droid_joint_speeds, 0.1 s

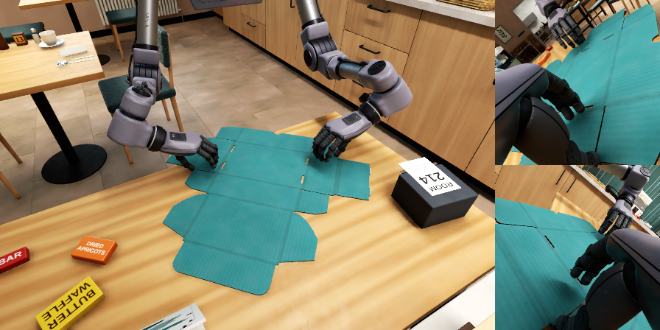R joints 18 15 91 70 -101 -74, 478 -195 24, 0 29 -96, 1 96 29, 48, tips 15 16 124, 23 79 125, 5 79 125, -14 79 122, -35 80 109. L joints 31 6 74 60 -100 -80, 547 158 24, 2 -27 -96, 1 96 -27, 50, tips 16 -14 124, 23 -79 126, 5 -80 125, -14 -79 122, -35 -80 109. Torso joints 438. Base. Camera 1139 -215 567, -74 17 -66, 26 96 -4

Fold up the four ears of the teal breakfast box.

[0.50, -0.13, -0.73, -0.19, -0.01, -0.27, 0.47, 0.000, 0.000, 0.000, 0.000, 0.000, 0.000, 0.000, 0.000, 0.000, 0.000, 0.000, 0.000, 0.000, 0.000, 0.000, -0.32, 0.08, 0.49, 0.16, -0.09, 0.21, 0.48, 0.000, 0.000, 0.000, 0.000, 0.000, 0.000, 0.000, 0.000, 0.000, 0.000, 0.000, 0.000, 0.000, 0.000, 0.000, 0.000, 0.000, 0.000, 0.00]
